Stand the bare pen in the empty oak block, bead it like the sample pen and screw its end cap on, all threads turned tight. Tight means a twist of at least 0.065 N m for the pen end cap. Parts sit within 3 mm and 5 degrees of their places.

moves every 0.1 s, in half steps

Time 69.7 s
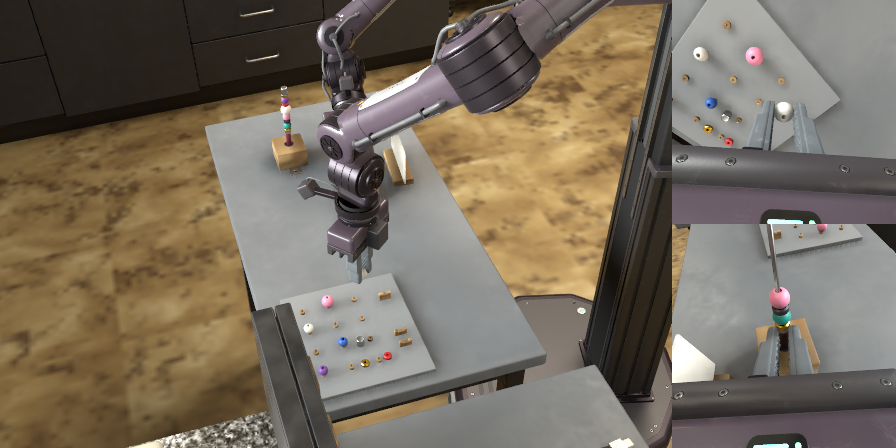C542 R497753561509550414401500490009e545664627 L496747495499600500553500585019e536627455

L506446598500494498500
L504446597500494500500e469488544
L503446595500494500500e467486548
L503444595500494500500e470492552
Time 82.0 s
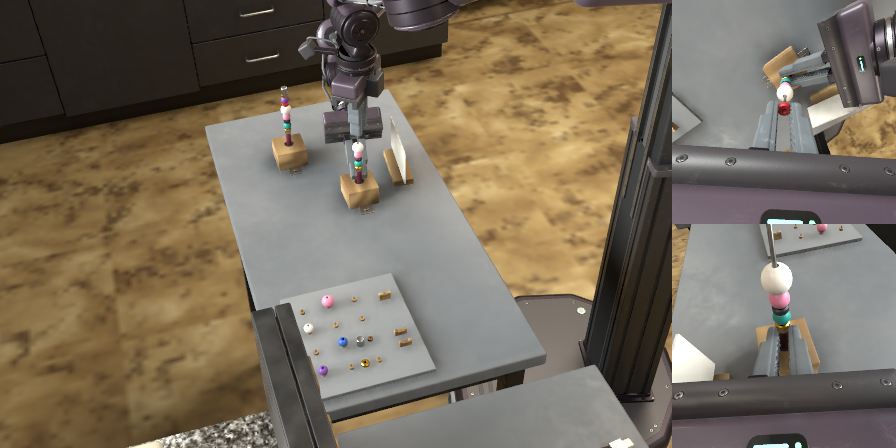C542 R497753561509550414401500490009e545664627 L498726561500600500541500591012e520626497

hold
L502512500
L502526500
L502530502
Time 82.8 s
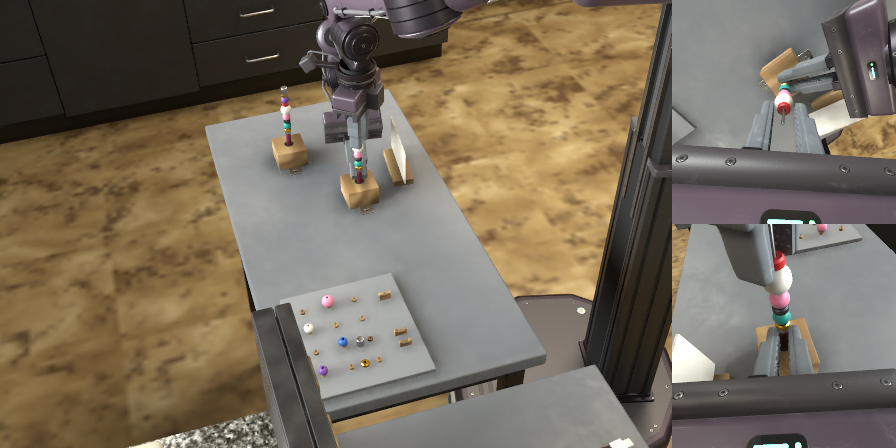C542 R497753561509550414401500490009e545664627 L498733561500600500541500591023e521629500

hold
hold
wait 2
L521490491
L537484476500500500503
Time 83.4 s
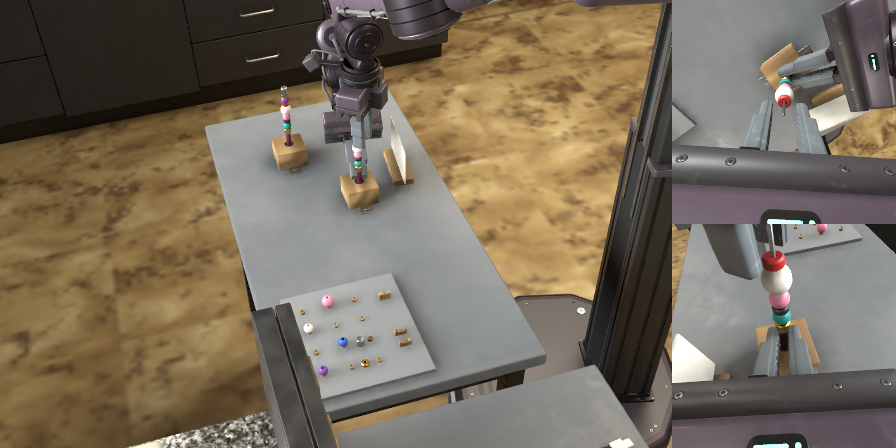C542 R497753561509549414401500490009e545664627 L500731560500600500541500591023e521629498

L528490447500502500500
L509500417500504500500e505486430
L492508400500504500500e510486423
L481514396500504500500e514488427
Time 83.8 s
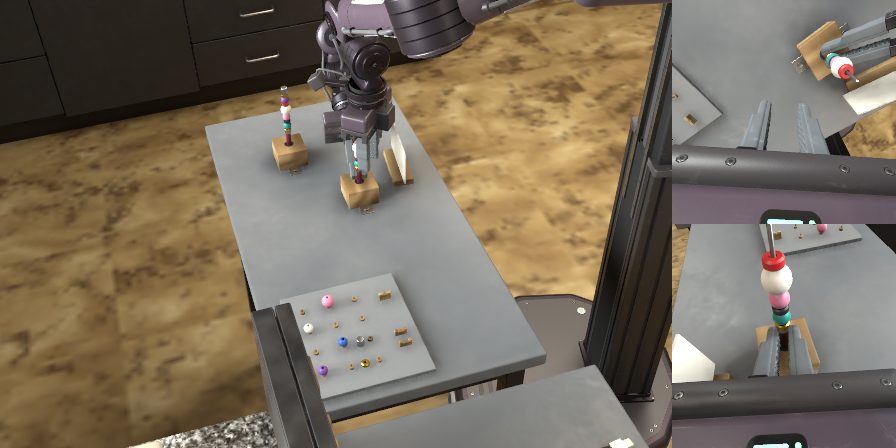C542 R497753561509550414401500490009e545664627 L501732541500600500543500590026e522627483

L479518396500506500500
L479520396500506500500
L479522396500504500500
L479524396500504500500e521492452
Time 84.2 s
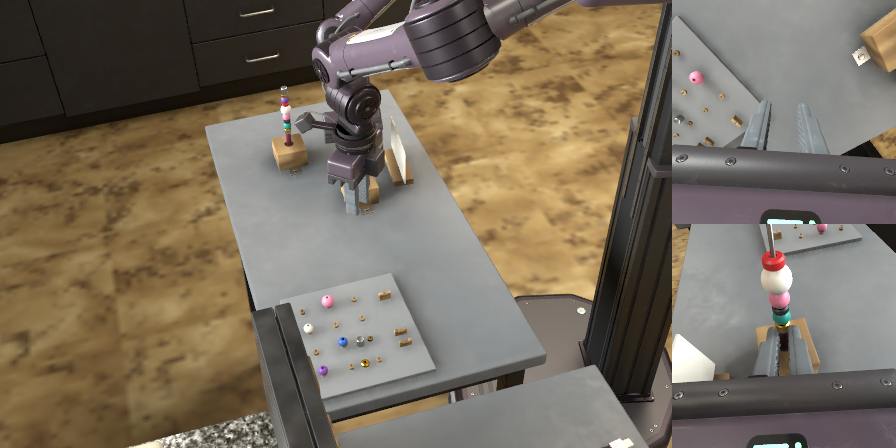C542 R497753561509550414401500490009e544664627 L496737518500600500546500589026e528625467

L479522398500504500500
L477520398500504500500
L477522396500506500500
L477522398500506500500
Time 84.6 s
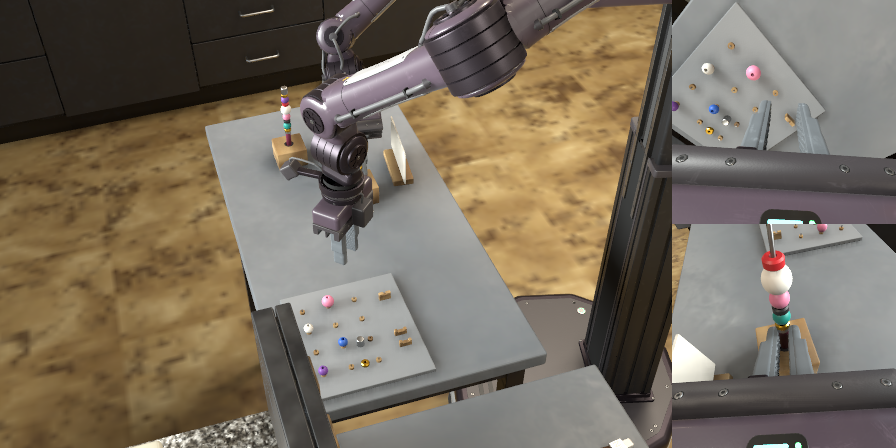C542 R497753561509550414401500490009e545664627 L490742495500600500550500587026e533624458

L479522398500504500500e514504484
L479522398498504500500e511504490
L477520398498504502500e505510495
L478520400500504502500e500512502
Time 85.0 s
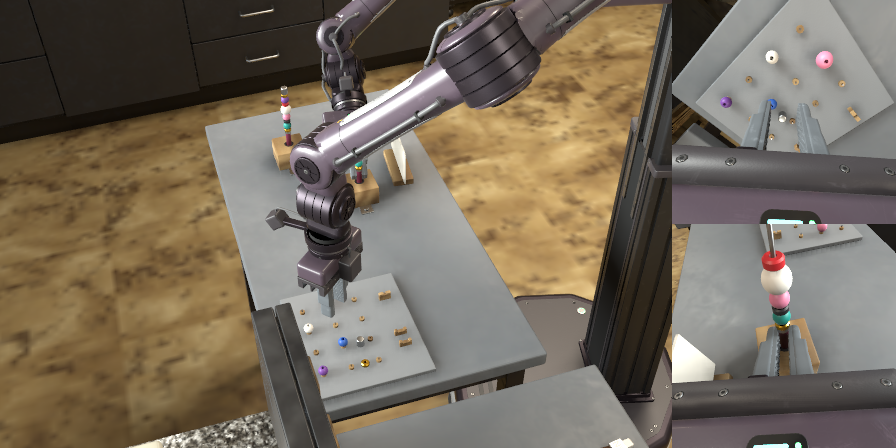C542 R497753561509550414401500490009e545664627 L485748471500600500553500585026e536625454

L480520402500504500500e498518511
L482522412498506500500e499536516
L488526441e501542520
L495528472500502500500e495538529
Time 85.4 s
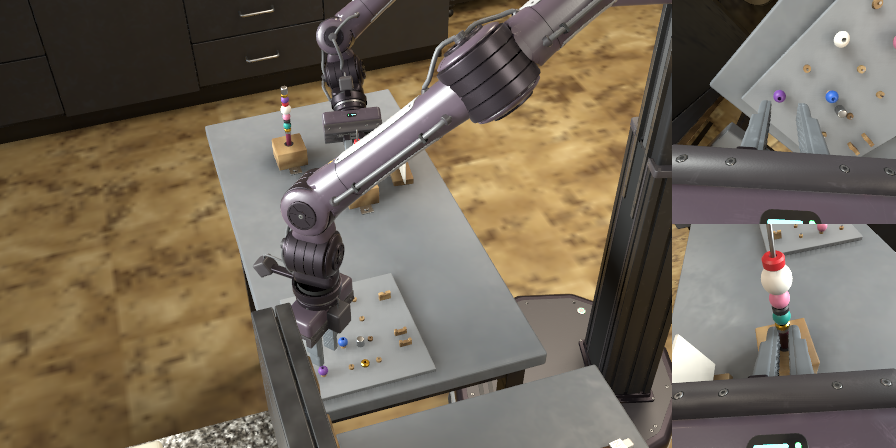C542 R497753561509550414401500490009e544664627 L481754455500600500556500583026e537631456

L499516492
hold
L504498501
hold
hold
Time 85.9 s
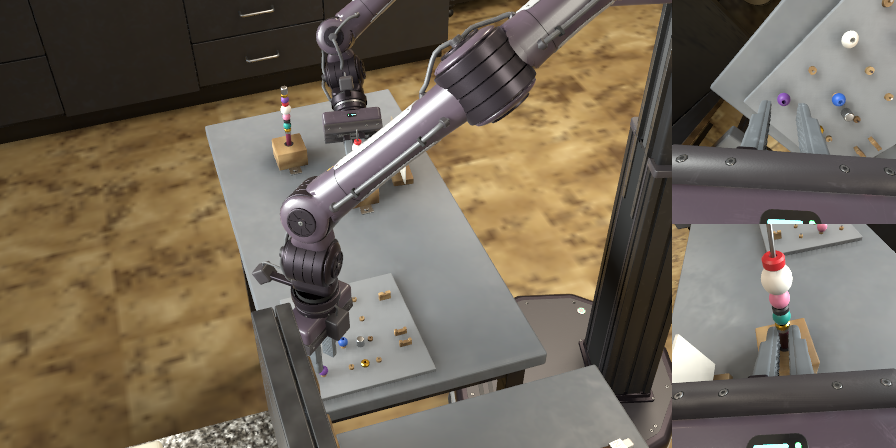C542 R497753561509550414401500490009e545664627 L481756454500600500556500583026e536634458

hold
hold
L505496503
hold
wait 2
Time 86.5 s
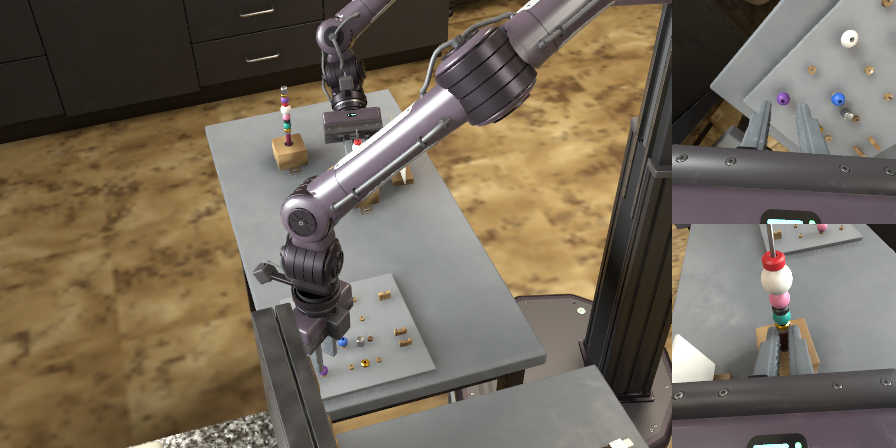C542 R497753561509550414401500490009e545664627 L481755454500600500556500583026e536633458

L501510504
L501524504
L501530504
L502526502
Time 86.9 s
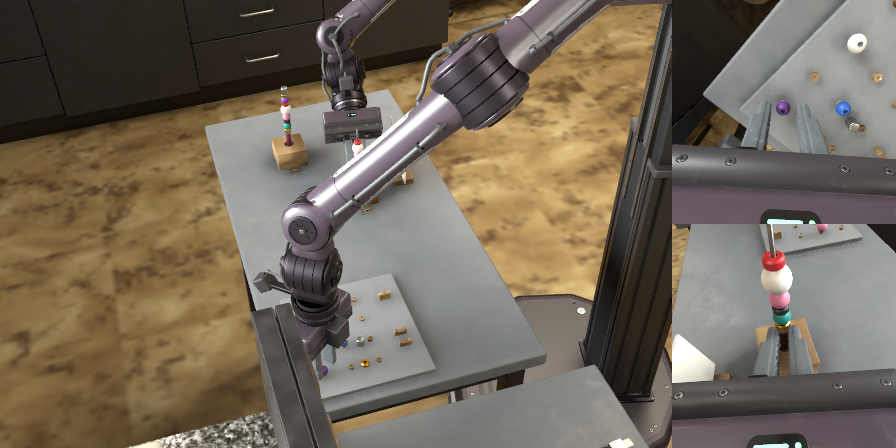C542 R497753561509550414401500490009e545664627 L480761455500600500556499583026e535638462

L502512502
hold
L504496501
L504498501500500502474
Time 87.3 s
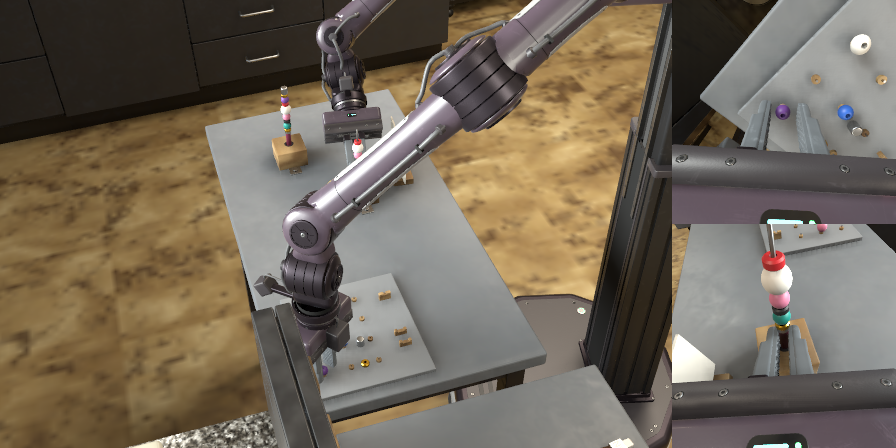C542 R497753561509550414401500490009e545664627 L480762455500600500556500583026e535640464

hold
L504496501
hold
hold
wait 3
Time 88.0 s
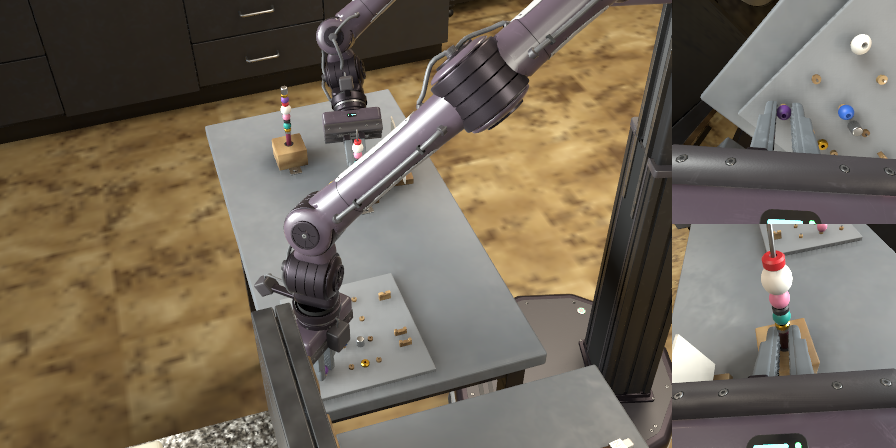C542 R497753561509550414401500490009e545664627 L480762454500600501556500583014e536640463

L505478503
L505458507
L509448531500498500500
L514448561
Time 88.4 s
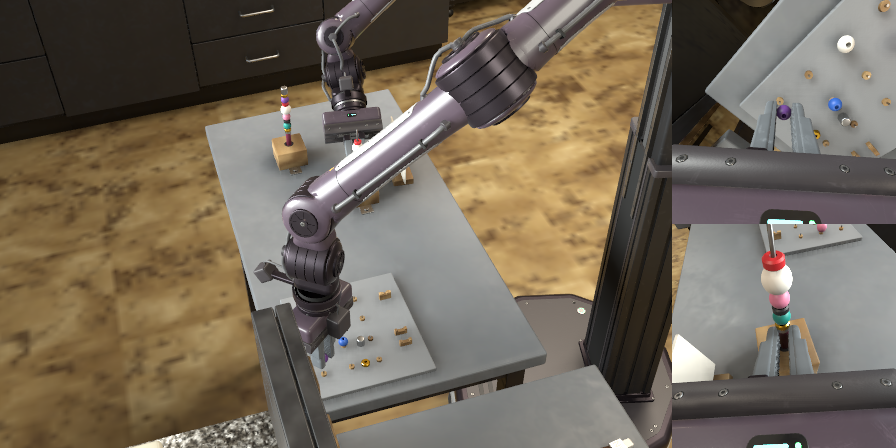C542 R497753561509550414401500490009e544664627 L481755458499600501555500583014e537633457

L515454581498496498500e493466493
L517458592500494498500e487474504
L518462596
L517462594500496500500
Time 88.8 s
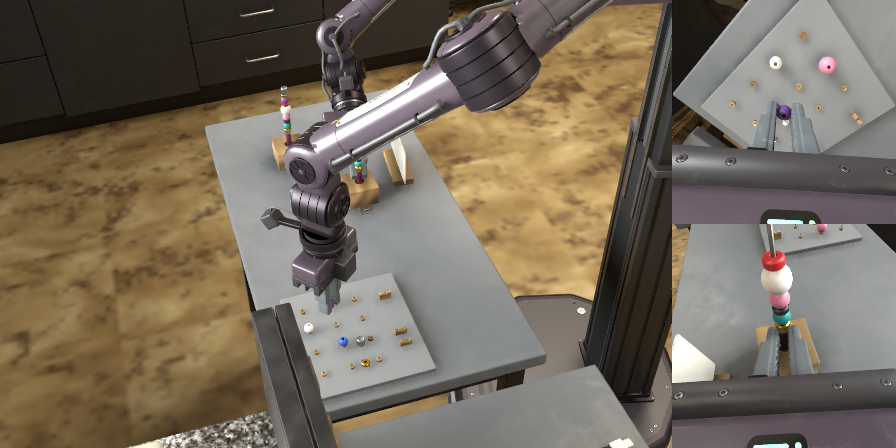C542 R497753561509550414401500490009e544664626 L484746477500600500553500585014e536626454

L517462594500496500500
L517460594500496500500
L517462594500496500500e478490528
L517464594500496500500e475492534
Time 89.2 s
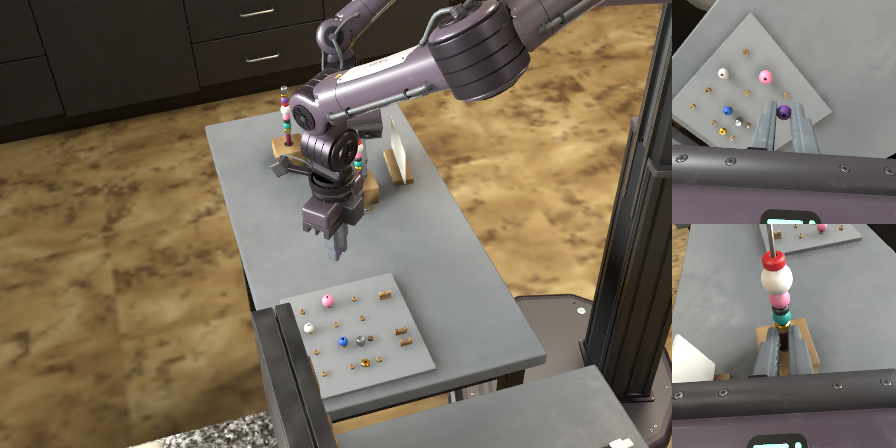C542 R497753561509550414401500490009e544664626 L487738498500600500550500587014e533624458

L517462594500496500500e474494539
L517462594500494500500e475498543
L516462595500494500500e474500549
Re498498500 L517462592e472498553
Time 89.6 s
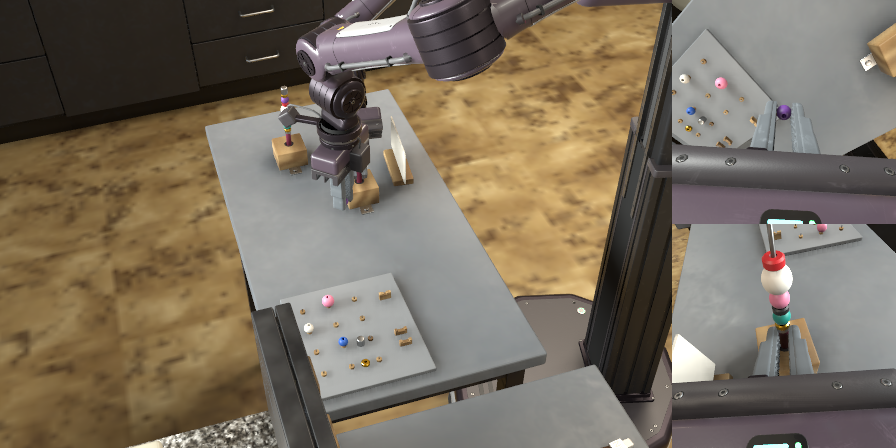C542 R497753561509550414401500490009e544663626 L491729519500600500547501589014e528623466

L517462592500496500500e475494555
L517462594502496500500e475496561
L517466594500496500500e477498569
L517470592500496500500
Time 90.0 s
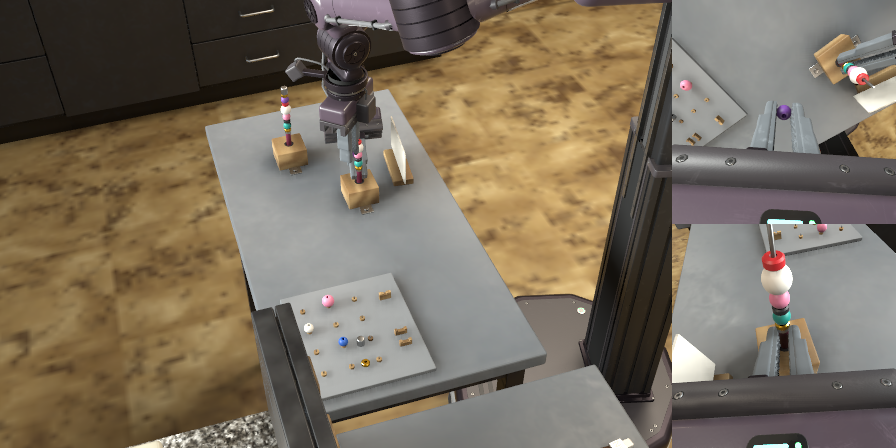C542 R497753561509550414401500490009e545664627 L494721540500600500544500590014e522622479

L517474592500496500500
L516482585500496500500
L515490564500496500500
L511494543
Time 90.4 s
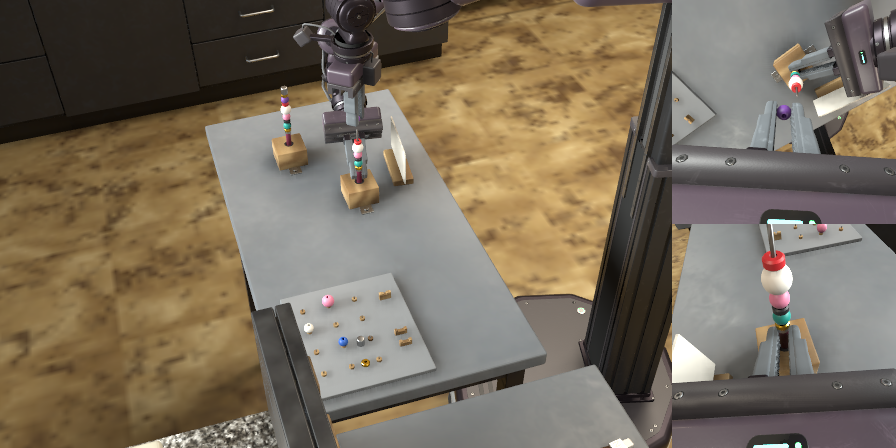C542 R497753561509550414401500490009e545664627 L497718558500600499541501591014e520623493

L506496521
L503498504502500500500
hold
hold
